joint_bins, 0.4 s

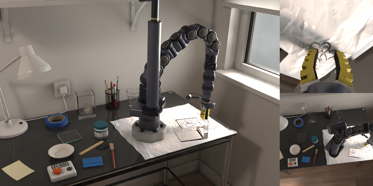R joints 136 17 3 32 -60 2 -67, -236 -219 20, 1 0 -100, -24 -97 -1, 38. Camera -351 1251 766, 28 -88 -39, -95 -31 1

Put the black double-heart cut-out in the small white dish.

129 129 126 128 129 127 130 105
